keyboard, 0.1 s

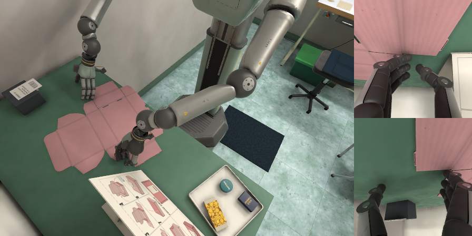R -435 772 661, -39 87 -32, 59 -3 -81, 120, tips 0 -69 145, 23 69 146, 0 68 147, -23 68 147. L -164 769 287, -42 86 -29, 59 2 -81, 10, tips 0 15 145, 23 -11 146, 0 -13 146, -23 -13 146. Base. Camera 1577, 6 84 54, 100 -7 0

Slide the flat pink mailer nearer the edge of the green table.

R> d3 w1 q1 index 0 -1 1 L> d11 w7 q1
